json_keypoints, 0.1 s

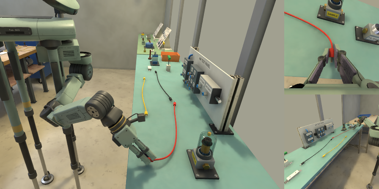R 391 -675 44, 58 -33 -75, -25 -94 22, 14. Base. Camera 189 -1082 503, 34 83 -44, 93 -36 5
{"arm": {"points": [321.2, -636.0, 133.7, 394.9, -659.3, 40.3, 386.6, -690.9, 47.6]}, "base": [0.0, 0.0, 0.000]}

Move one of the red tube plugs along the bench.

{"arm": {"points": [309.5, -654.7, 124.5, 379.5, -689.8, 33.0, 373.3, -708.3, 37.5]}}
